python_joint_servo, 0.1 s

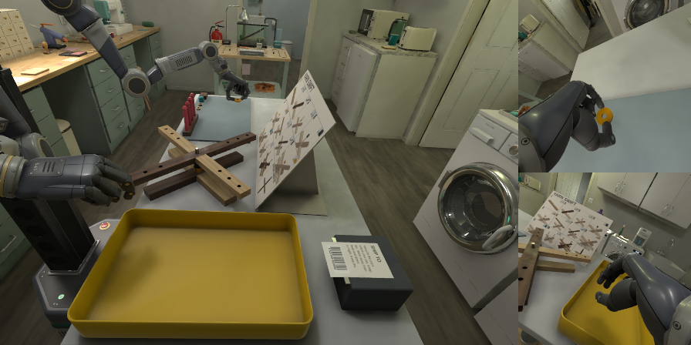R joints 18 11 45 108 58 -100 -50, 386 -354 953, 39 34 -86, 88 13 45, 12, tips 15 33 124, 24 60 126, 6 60 125, -10 40 66, -21 39 60. L joints 19 32 7 74 1 -69 0, 572 395 861, 5 -8 -100, -91 -41 -1, 16, tips 16 -24 106, 17 -67 108, 6 -45 64, -10 -42 57, -22 -42 52. Torso joints 601. Base. Camera 615 -716 1276, 6 81 -58, 100 -2 6
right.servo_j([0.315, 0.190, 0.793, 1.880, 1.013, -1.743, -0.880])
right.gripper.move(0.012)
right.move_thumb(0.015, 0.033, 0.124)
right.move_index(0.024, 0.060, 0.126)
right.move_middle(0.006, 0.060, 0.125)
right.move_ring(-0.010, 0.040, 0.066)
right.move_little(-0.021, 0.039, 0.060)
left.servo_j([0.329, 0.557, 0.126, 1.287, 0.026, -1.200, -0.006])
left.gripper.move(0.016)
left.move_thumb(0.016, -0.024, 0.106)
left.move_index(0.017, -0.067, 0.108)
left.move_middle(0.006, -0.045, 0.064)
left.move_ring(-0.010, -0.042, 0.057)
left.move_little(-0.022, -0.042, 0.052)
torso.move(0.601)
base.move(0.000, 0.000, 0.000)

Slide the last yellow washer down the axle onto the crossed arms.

right.move_index(0.023, 0.060, 0.125)
right.move_ring(-0.010, 0.040, 0.067)
left.servo_j([0.245, 0.490, 0.095, 1.412, 0.001, -1.267, 0.076])
left.gripper.move(0.001)
left.move_thumb(0.016, -0.026, 0.105)
left.move_index(0.019, -0.061, 0.106)
left.move_ring(-0.010, -0.043, 0.057)
